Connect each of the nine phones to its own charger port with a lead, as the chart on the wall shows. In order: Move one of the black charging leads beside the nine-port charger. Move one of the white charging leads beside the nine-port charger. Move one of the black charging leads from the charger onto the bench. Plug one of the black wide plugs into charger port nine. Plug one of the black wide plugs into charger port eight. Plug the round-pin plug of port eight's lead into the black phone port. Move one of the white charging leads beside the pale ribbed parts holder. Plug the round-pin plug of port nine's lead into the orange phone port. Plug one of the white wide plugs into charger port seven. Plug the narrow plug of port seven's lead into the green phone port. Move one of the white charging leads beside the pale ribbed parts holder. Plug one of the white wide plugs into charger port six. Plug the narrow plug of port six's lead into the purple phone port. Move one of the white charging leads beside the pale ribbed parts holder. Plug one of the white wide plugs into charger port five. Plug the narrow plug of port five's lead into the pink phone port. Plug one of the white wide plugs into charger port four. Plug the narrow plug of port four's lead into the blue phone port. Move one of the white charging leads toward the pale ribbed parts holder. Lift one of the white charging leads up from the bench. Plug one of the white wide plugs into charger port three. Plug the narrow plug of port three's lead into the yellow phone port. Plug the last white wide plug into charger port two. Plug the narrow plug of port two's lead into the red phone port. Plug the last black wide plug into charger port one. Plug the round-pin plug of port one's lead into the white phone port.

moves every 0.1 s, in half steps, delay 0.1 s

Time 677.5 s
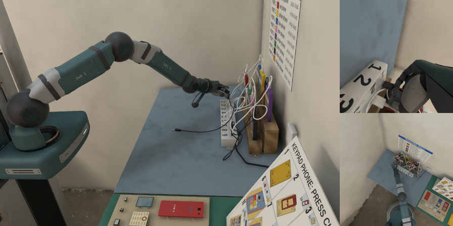C528 R562637536586550489515496599000t517538605i519551607m506544568e457553475

R499526497499500502500m500500497
hold
Rm500500497
hold
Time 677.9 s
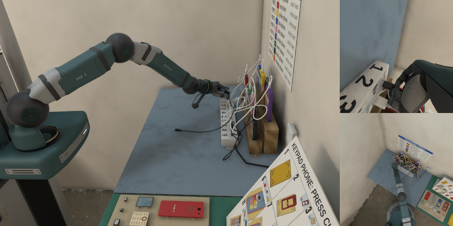C528 R562637536586550489515495599000t517538605i519552607m507544565e457554475

R497522497495498502500t503517490
R498510499480494507500t502512493i503489492m500500502
R500496500466488510500t501503498i500500497m500500507
R500494500471490508500t500496501i499508500m500500506
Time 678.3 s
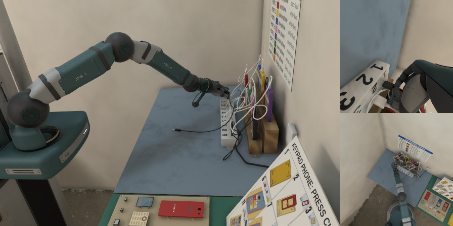C528 R562637536585552487512504599000t517539605i519552607m507544565e457554475

R496494500t500494502i499509501
R484492502496496500500t500494502i499508501m500500502
R472492504i499503501m500500502
R467490495498496499500t500499500m500500502
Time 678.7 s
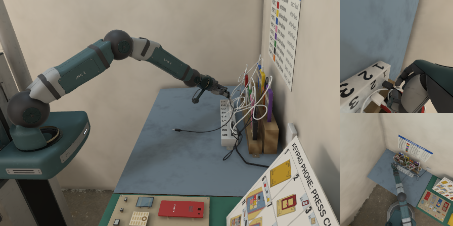C528 R560636536584552486507515599004t518533607i518562608m507543571e456552475

R468494483498498499500i500499500m500500502
R480496466498502499500m500500502
R494502456499504502500t500501500m500500502
R511506463499506502500
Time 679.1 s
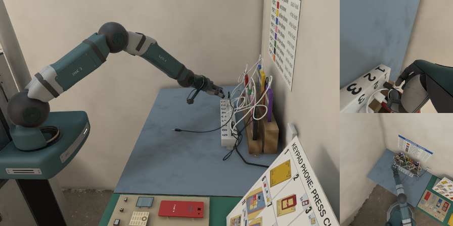C528 R554635532585552486507516599004t518533607i518561608m507543573e453545474

R524508478
R529508488500504500500
R525506491
R515502495
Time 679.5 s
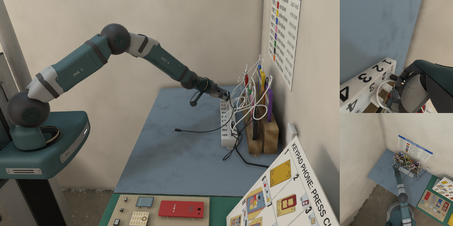C528 R559637528584552483510516598004t518534607i518561608m507543574e455546472

hold
hold
hold
R502500496500500500500t500504500i501495500
R502502494
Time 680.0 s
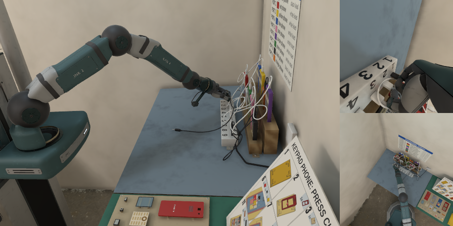C528 R560637527584552483511516598003t518534607i518561608m507543574e456547472

Ri501495500
Ri500495500
Rt500502500i499500500
Ri500501500
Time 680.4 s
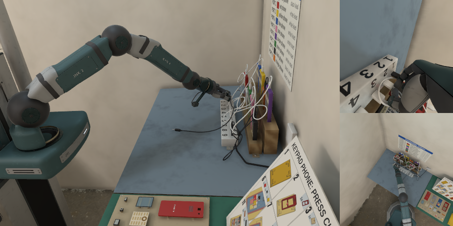C528 R560637527584552482511516598000t518537607i519556609m507543574e456547472

Rt500504499
R501504503
R501506503t500505500
R501508503t500504500
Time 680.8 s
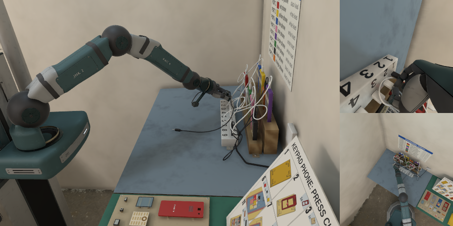C528 R560637527584552482511516598000t518540606i519557608m507543574e456548472

R500510500t500499500i500499500
R500514500t500502498i500495498m500500499
R501516498i501495498m500500498
R502520496
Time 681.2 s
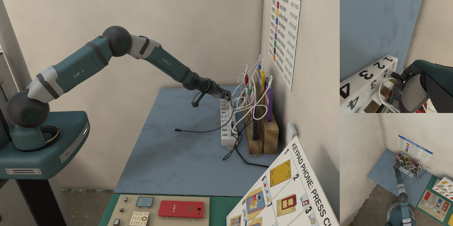C528 R560637527584551483511515598000t517541606i519556608m507543573e456548472

R502524494t501504498m500500498
R502528494i501495498m500500498
Rt501505497
hold
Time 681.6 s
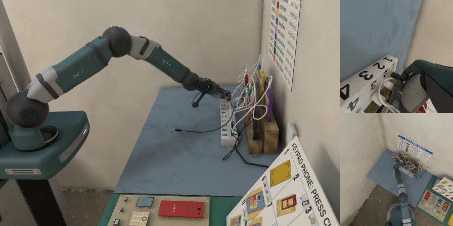C528 R560637527584551483511514598000t517540606i519555607m507543571e456549472

R503528493497500503500t501507497i501494497m500500498
hold
R503524493t501508496
R502510496499502502500t501504498i501496498m500500501
R500498500504502502500t501498499i500501499m499500502
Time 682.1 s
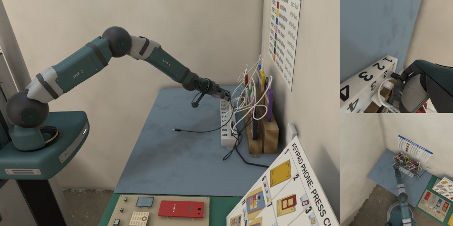C528 R560637528584551483511514598000t517540606i519555607m507544569e456549472

R500494500504502500500t500494501i499505500m499499504
R498494499t500493501i499506501
R484492502500498500500m500500502
R470492505500496500500m500501502
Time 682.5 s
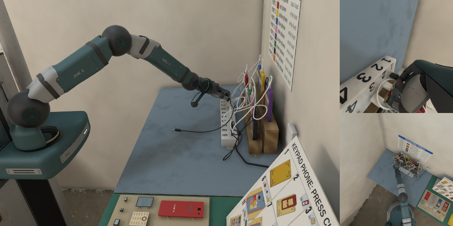C528 R560637528584552483512512599000t517536606i518559607m506543572e456547472

R461492495t500499500
R463496478
R474496457500504500500
R486500440500506500500i500499500
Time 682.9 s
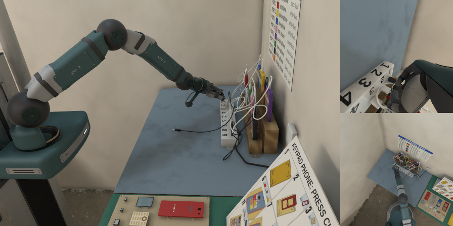C528 R553635527584552484511512599004t517533607i518561608m506543574e453542471

R493502432500508500500
R501504435500508500500
R515506452500508500500
R530508469499506502500
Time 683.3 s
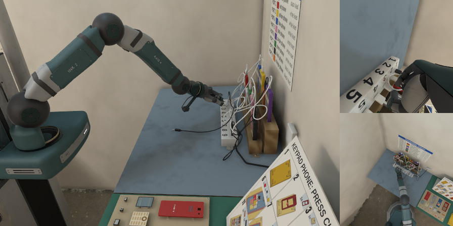C528 R550635514583552480516511598004t517533607i518561608m506543574e452537467

R534508481499504502500
R529504488500504500500
R516502493
hold
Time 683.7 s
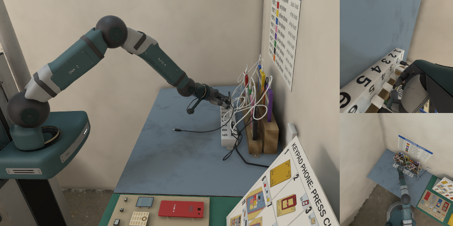C528 R556637510582552477520512597004t517533607i518561608m506543574e455539465

hold
hold
R505500498i500500499
R508500497
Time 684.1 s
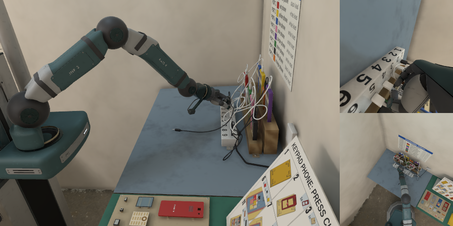C528 R557637509582552477520512597004t517533607i518561608m506543574e455540465

R508500497
hold
R503502499500500500500
Rt500501500
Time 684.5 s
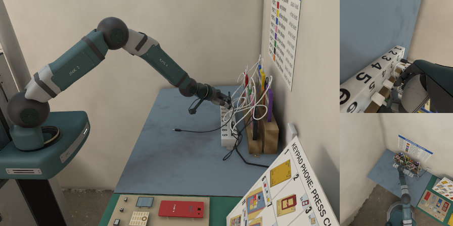C528 R558637509582552477520512597004t518533607i518560607m506543574e456540465

Rt500505500i500496501
hold
Ri500496501
Ri501495500
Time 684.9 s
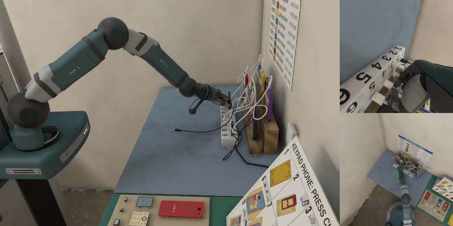C528 R558637509582552477520512597000t518536607i518557608m506543574e456540465

Rt500502500i501494500
Ri501494499
Rt500498499i500499499
Rt501507496i502492495m500500499
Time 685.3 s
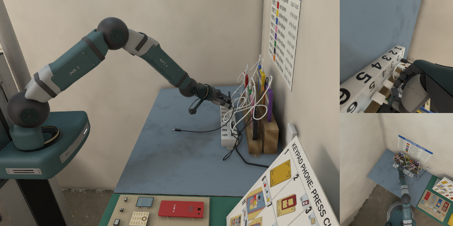C528 R558637509582552477520512597000t518537607i519554609m506543574e456540465

Rt502514491i503485490m500500497
Rt502519488i503482487
Rm500500497
Rm500500497
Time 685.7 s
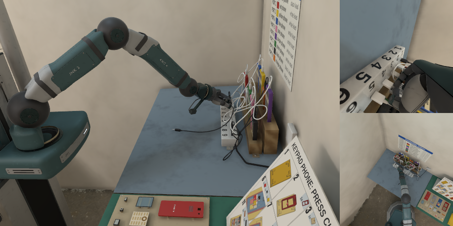C528 R558637509582552477520512597000t517539605i520551607m506544571e456540465

Ri504483488m500500497
Rm500500497
Rt504517490m500500497
R498504499
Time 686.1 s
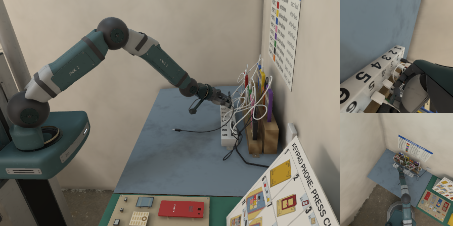C528 R558637509582552477520512597000t516540604i520550607m506544568e456540465

R497506501t504517490i504484488m500500497
R496508500
R496508500
R496512498m500501498
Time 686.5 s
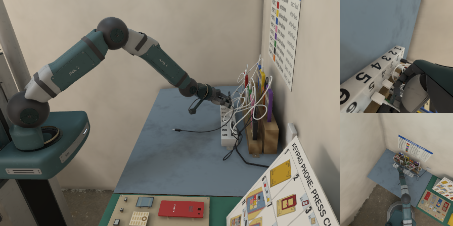C528 R558637509582552477520512597000t516541604i519550607m506544565e456540465

R498516499
R499518497
R499522497
R500526496
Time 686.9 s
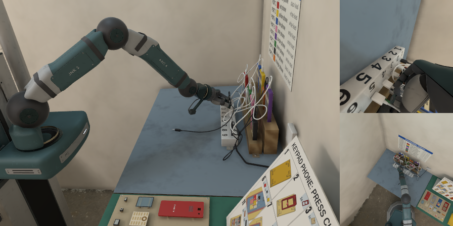C528 R558637509582552477520511597000t516541604i519550607m506545563e456540465

R500528496
R500530496
hold
hold
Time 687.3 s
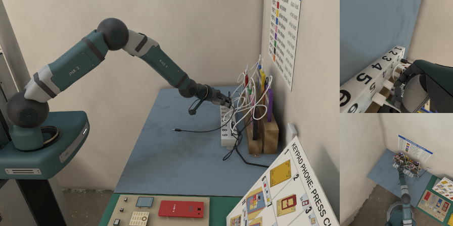C528 R558637509583551477520511597000t514542604i519550607m506545563e456541465

R499512497501500503500t506515492
R498498499502502501500t505510495i502490492m500500502
R500494500t504500500i500501498m500500504
R496496500501500498500t503493502i499510500m500498508
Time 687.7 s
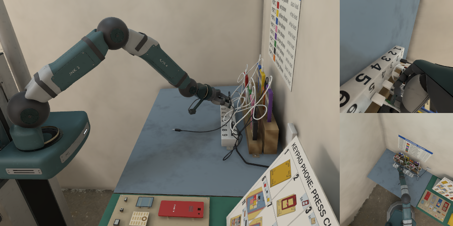C528 R558637509582553477521510597000t515542604i520550607m506545564e456540465

R483494504501498498500t502491503i498511501m500499509
R470492509500496500500t502492502i499509501
R462492502t500496501i499504501m500500502
R464494487t500499500i500501500m500500501
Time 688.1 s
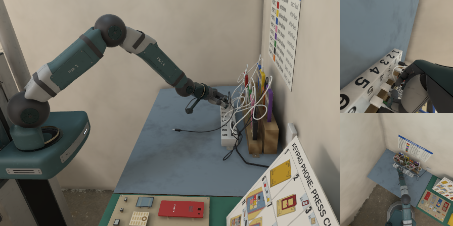C528 R553636510582552478519510598005t518533607i518562608m506543573e454538465

R477498467500504500500i500499500m500500501
R493504454500506500500t500501500
R513508458500508500500
R528508473500506500500
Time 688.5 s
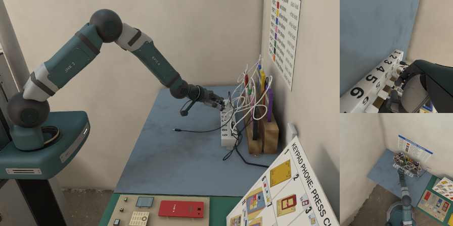C528 R550635504582552476522510597004t518533607i518561608m506543574e452534463

R530508484500504500500
R526504489500504500500
R516502493
hold
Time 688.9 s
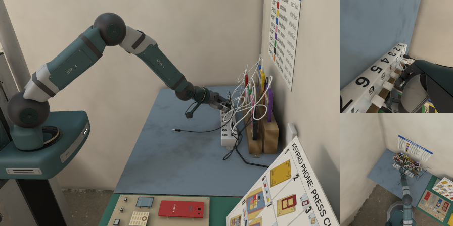C528 R555637500581552474525510596004t518533607i518561608m506543574e455537462

hold
hold
R504500500t500504500i501495500
R506500500
Ri500495500
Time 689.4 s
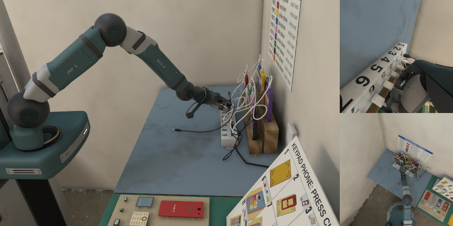C528 R556637500581552474525510596003t518534607i518560608m506543574e455537462

Ri500495500
R500500500t499502500i500495500
Ri500499500
R499506497t499499499i500498499
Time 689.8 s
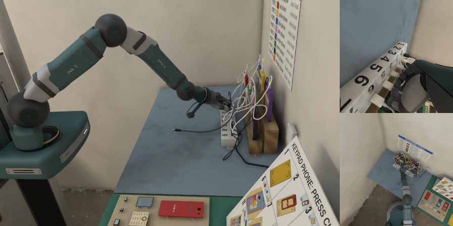C528 R556637501581552474525510596000t518537607i519553608m506543574e455537462

R497512497t501506496i502492496m500500499
R498516495t501504497i501493497m500500497
R498520495t501505497
R499524493t500506497i500493496m500500497
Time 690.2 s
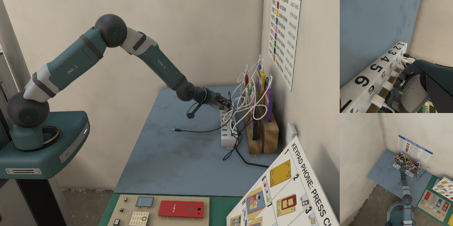C528 R556637501582552474525509596000t518537606i520553608m506543573e456538462

R499526493t501506497m500500498
Ri502492496m500500498
hold
Rt501507496i502491495m500500498
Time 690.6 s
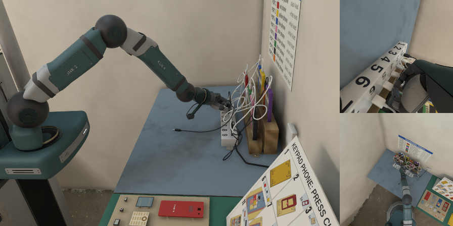C528 R556637501582551474525509596000t517538606i519553608m507543570e456538462

hold
Rt500509495i500490493
R499528491
R500512494t500506497i500493495m500500501
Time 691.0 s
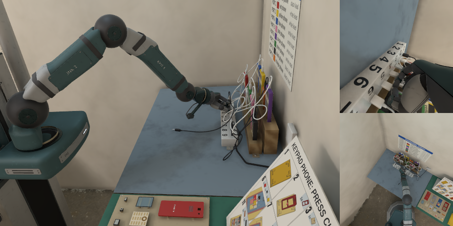C528 R556637501582552474526507596000t519537606i521552609m506543568e456538462

R501494498t501501499i500502498m500500504
R501490498t501496501i499507500m500500506
R498490499t500496501i499508500
R486492503498498499500t499495501i498507501
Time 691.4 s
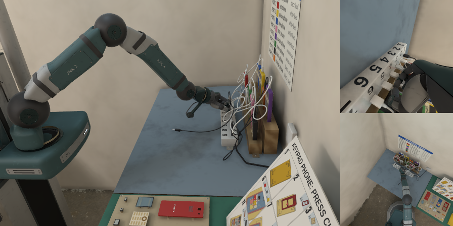C528 R556636501581553474525509596000t518537605i520554607m507543572e455537462

R470490509500496500500t499498501i498505501
R453484513500494500500
R442480515502494501500i499500500
R429486510506498507500i500499500
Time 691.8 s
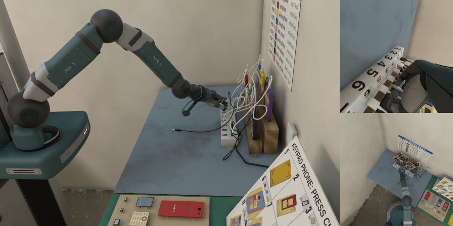C528 R550634503582552476522510597005t517533607i518562608m507543574e452533462

R417496503509502515500
R403510488515510526500
R395522476520518534500
R390528472521522539500
